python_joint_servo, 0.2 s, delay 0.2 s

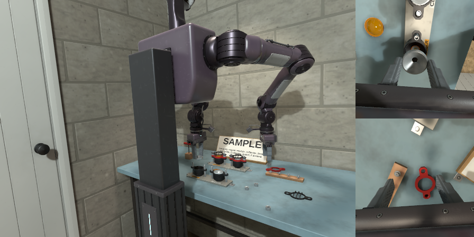R joints 84 32 -123 83 -53 -1 21, 484 -198 87, 0 0 -100, 85 53 0, 74. L joints 74 23 -119 122 -67 -30 96, 239 71 118, 0 0 -100, -100 0 0, 45. Torso joints 884. Base. Camera -600 -560 439, 74 67 -11, 66 -75 -7
right.servo_j([1.459, 0.560, -2.148, 1.455, -0.926, -0.026, 0.358])
right.gripper.move(0.074)
left.servo_j([1.298, 0.395, -2.073, 2.125, -1.162, -0.532, 1.683])
left.gripper.move(0.045)
torso.move(0.884)
base.move(0.000, 0.000, 0.000)

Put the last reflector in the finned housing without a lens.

right.servo_j([1.408, 0.485, -2.185, 1.200, -0.863, 0.090, 0.141])
left.servo_j([1.298, 0.396, -2.074, 2.127, -1.162, -0.533, 1.683])
left.gripper.move(0.042)
